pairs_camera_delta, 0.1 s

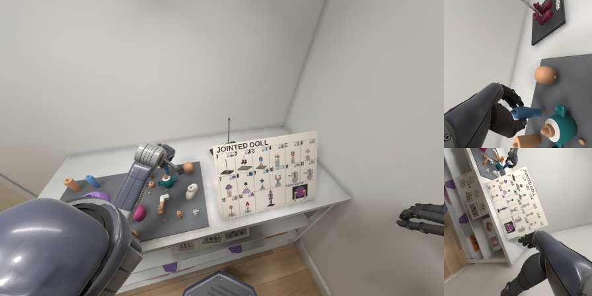R 456 200 307, 27 55 79, -62 -53 57, 96, tips 15 -12 123, 21 106 124, 4 106 125, -13 107 122, -28 104 102. L -265 71 681, -44 55 70, -31 65 -70, 18, tips 15 -30 124, 24 -65 125, 6 -62 125, -10 -40 60, -21 -40 54. Base. Camera 609, 0 -74 -68

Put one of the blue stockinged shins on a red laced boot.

R: position x=+0 y=+0 z=+0 | L: position x=+1 y=-5 z=-5 rotation rx=+0.0 ry=+0.0 rz=-0.1 grip=-15 thumb thumb_x=+1 thumb_y=-12 thumb_z=-4 index index_x=-1 index_y=+8 index_z=-2 middle middle_x=+0 middle_y=+5 middle_z=-2 ring ring_x=+0 ring_y=-1 ring_z=-2 little little_x=+0 little_y=-1 little_z=-2 | base forward=+0 left=+0 turn_left=+0.0
